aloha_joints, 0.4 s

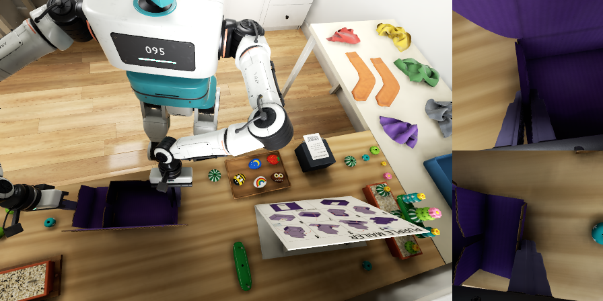R joints 70 52 -83 82 95 -73 20, 503 -266 30, -2 29 -96, 10 -95 -29, 0. L joints 98 12 -125 108 -120 63 -66, 466 57 32, 42 5 -91, 10 -99 0, 10. Torso joints 318. Base. Camera 589 163 819, -41 8 -91, -5 99 11
[1.717, 0.217, -2.189, 1.884, -2.097, 1.103, -1.156, 0.08, 1.224, 0.899, -1.448, 1.423, 1.655, -1.275, 0.357, 0.00, 0.318, 0.000, 0.000, 0.000]

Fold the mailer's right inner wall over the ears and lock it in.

[1.717, 0.220, -2.186, 1.880, -2.092, 1.095, -1.162, 0.07, 1.253, 0.846, -1.496, 1.475, 1.541, -1.305, 0.500, 0.00, 0.317, 0.000, 0.000, 0.000]
